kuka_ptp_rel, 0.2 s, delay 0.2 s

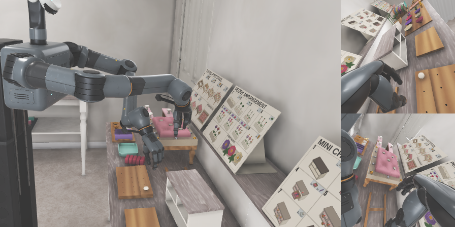R joints 81 39 -74 75 108 -54 -31, 652 12 276, -1 0 -100, 23 97 0, 76, tips 17 1 124, 28 93 125, 6 93 125, -13 40 66. L joints 69 42 -98 101 29 -41 64, 550 -24 111, 6 7 -100, -75 67 1, 15, tips 16 -25 124, 26 -69 125, 6 -44 75, -13 -40 66. Torso joints 744. Base. Camera 677 -1238 759, -5 95 -32, 99 8 8

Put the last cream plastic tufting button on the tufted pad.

R: PTP_REL {A1 0.04, A2 -0.13, A3 -0.01, A4 -0.16, A5 0.00, A6 -0.04, A7 -0.02}
R: GRIP(76.3)
L: PTP_REL {A1 -1.28, A2 -4.70, A3 -0.28, A4 -4.89, A5 -1.20, A6 0.76, A7 0.19}
L: GRIP(17.5)
